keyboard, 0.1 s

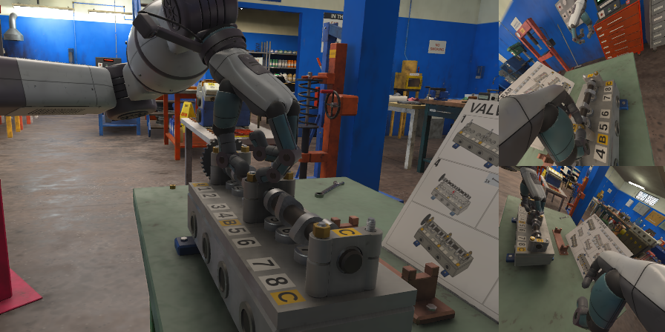R 218 76 133, -1 100 0, 43 0 90, 10, tips 24 37 133, 26 80 135, 9 54 92. L 10 135 509, -1 100 0, -82 0 57, 4, tips 24 -41 133, 27 -76 136, 9 -54 92. Base. Camera 297, 1 23 97, 100 -4 0

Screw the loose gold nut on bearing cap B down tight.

L> x4 thumb 0 -2 0 index 0 2 0
